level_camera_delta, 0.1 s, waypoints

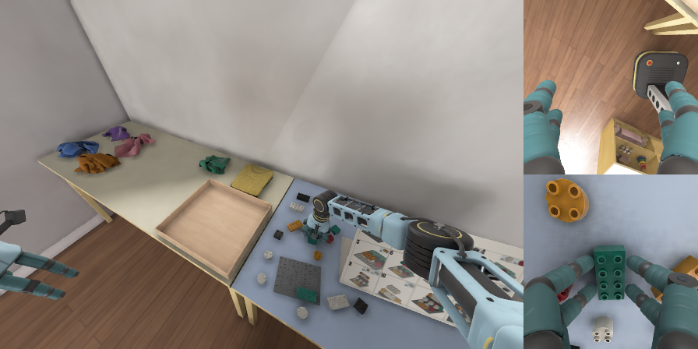R 223 714 407, 0 100 0, -90 0 44, 33, tips 18 -25 131, 19 24 130, -19 25 130, -19 -25 130. L -455 399 122, 0 100 0, 100 0 3, 112, tips 19 66 131, 19 -66 131, -19 -66 131, -19 66 131. Base. Camera 737, 0 67 74, 100 0 0

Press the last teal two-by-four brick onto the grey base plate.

R500502500500500500477t500509499i500488498m500488498r500513498 L500500500500500500500 B500500500
